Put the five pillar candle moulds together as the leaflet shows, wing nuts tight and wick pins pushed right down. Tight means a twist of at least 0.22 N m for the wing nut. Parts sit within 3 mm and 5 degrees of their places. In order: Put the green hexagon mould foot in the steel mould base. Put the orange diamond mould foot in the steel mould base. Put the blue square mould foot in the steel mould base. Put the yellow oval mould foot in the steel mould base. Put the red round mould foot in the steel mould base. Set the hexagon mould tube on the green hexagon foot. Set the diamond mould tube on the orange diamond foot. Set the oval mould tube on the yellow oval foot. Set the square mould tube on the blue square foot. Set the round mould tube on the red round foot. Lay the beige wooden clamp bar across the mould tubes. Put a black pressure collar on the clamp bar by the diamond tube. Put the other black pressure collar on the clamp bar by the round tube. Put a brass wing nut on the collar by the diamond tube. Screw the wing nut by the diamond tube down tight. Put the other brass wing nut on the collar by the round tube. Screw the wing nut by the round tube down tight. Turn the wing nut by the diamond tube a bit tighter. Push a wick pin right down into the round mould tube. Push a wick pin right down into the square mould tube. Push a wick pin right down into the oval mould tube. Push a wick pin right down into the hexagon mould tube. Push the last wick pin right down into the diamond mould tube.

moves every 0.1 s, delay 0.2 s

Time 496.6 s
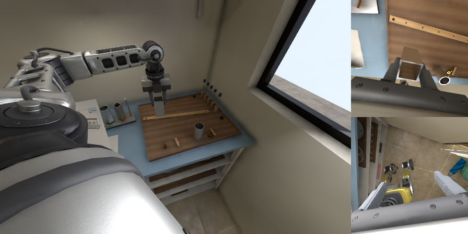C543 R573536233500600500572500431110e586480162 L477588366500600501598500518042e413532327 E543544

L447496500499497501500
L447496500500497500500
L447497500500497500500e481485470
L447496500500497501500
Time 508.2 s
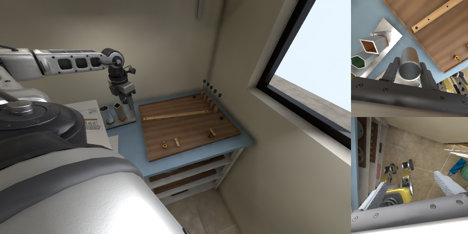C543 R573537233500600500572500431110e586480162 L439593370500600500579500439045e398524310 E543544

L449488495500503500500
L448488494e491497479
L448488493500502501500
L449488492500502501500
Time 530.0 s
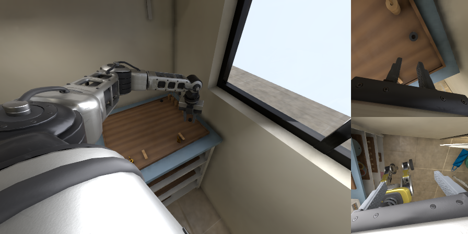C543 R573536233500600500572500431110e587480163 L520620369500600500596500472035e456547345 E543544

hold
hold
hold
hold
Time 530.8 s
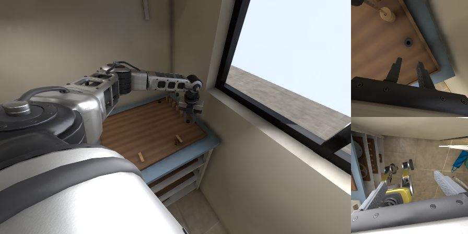C543 R573536233500600500572500431110e586480162 L520620369500600500596500472035e455547343 E543544

L500493506
L499489512
L500496520
L500507524
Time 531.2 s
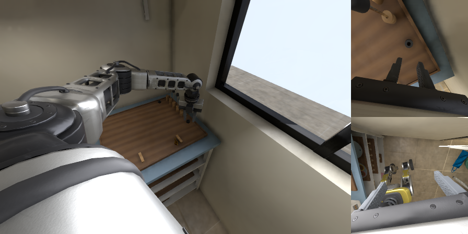C543 R573536233500600500572500431110e586480162 L520617372500600500596500472035e456546344 E543544

L500514517
L500516507
L499510502
hold
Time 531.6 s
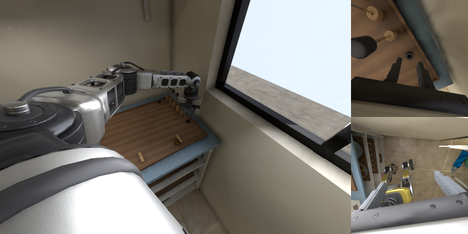C543 R573536233500600500572500431110e586480162 L520622379500600499596500472035e460548343 E543544

L500500500
hold
L500502500
L501510500
L501518500
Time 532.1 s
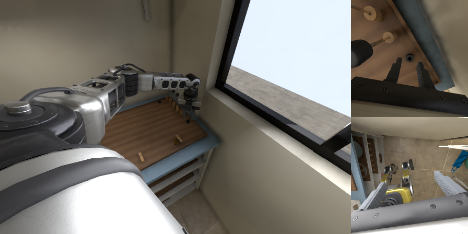C543 R573536233500600500572500431110e586480162 L520623379500600500596500472035e460548343 E543544

L501520500
L501515500
L500508500
hold
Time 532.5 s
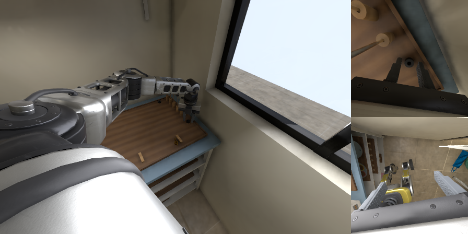C543 R573536233500600500572500431110e586480162 L520631379500600500596500472035e463552342 E543544

L500500500
L500500500500501500475
hold
hold
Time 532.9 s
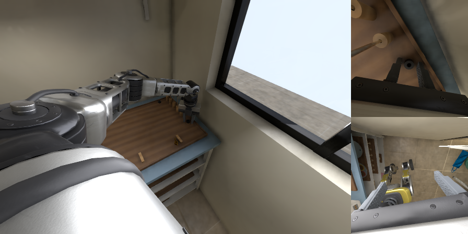C543 R573536233500600500572500431110e586480162 L520631379500600500596500471034e463552342 E543544

hold
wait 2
L497491499
L491483498500499500500
L476481496500498500500
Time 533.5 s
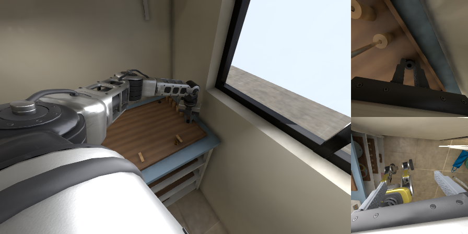C543 R573536233500600500572500431110e586480162 L520630379500600500596500471020e462551342 E543544

L463484493500498500500
L455484492500497500500
L451483491499496500500
L450483490499496500500
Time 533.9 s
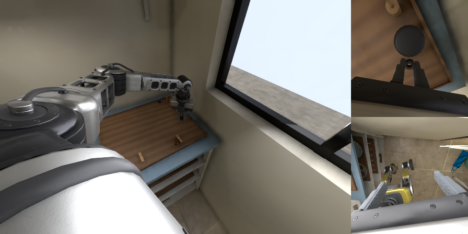C543 R573536233500600500572500431110e586480162 L506622376500600501597500474020e446546342 E543544

L450483490500497500500
L450483490500496501500
L450483491499496501500
L451483491499496500500
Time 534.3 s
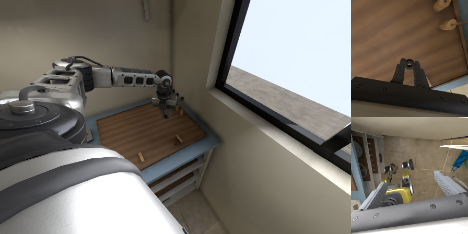C543 R573536233500600500572500431110e586480162 L483614373500600501598500480020e425539335 E543544

L450483491500496500500
L450483490500496500500
L451483491500495500500
L451483491499495500500
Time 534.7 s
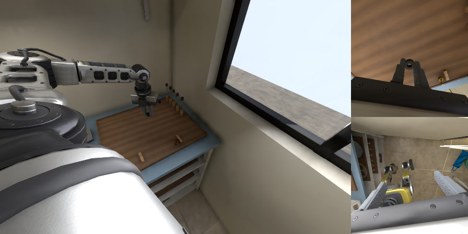C543 R573536233500600500572500431110e586480162 L461607369500600501599500486020e409531323 E543544

L450483491499496500500e475488466
L450483491500496500500
L451483491500496501500
L450483491500495501500
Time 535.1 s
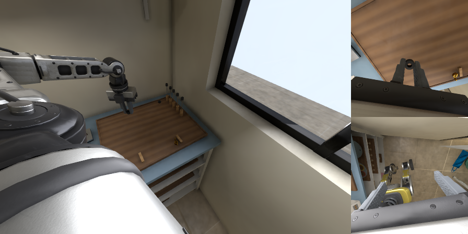C543 R573536233500600500572500431110e586480162 L440599365501600501600499493020e398525309 E543544

L450483491500495500500
L450482491500496500500e489494470
L451482491500496500500
L451483491500496500500
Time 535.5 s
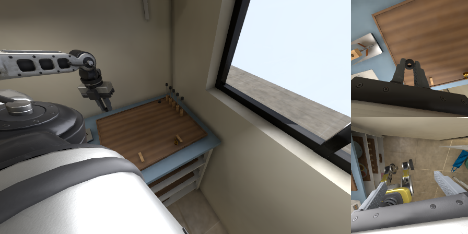C543 R573536233500600500572500431110e586480162 L418591361500600501600500500020e392520295 E543544

L451483491500497501500
L452484491500497501500
L456486492500497500500e497501487
L466492494500498500500
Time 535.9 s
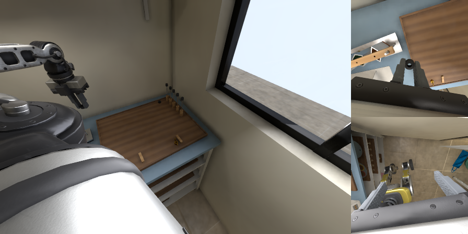C543 R573536233500600500572500431110e586480162 L396584357500600501600500505020e390518286 E543544

L476499495
L488507498499499501500
L496512500
L499510500
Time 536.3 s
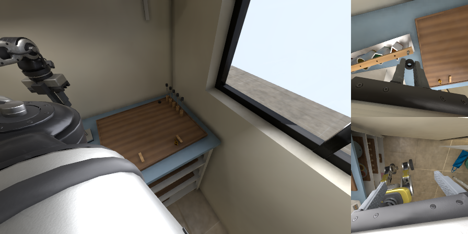C543 R573537233500600500572500431110e586480162 L385584355500600501600500507020e389519284 E543544

hold
hold
hold
L501509501
L501517501
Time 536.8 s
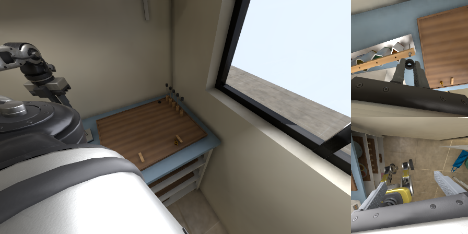C543 R573537233500600500572500431110e586480162 L385586355500600501600500507020e389520284 E543544

L500519501
L500517501499500499500
L500513501
L501509500500500500500
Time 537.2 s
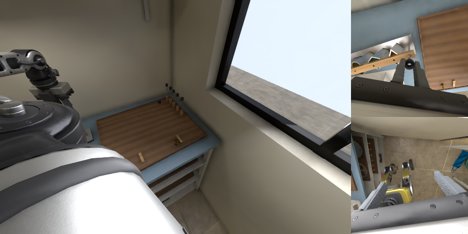C543 R573537233500600500572500431110e586480162 L385593356500600500600500507020e389521286 E543544

L500507500
L500506500
L500504500
hold
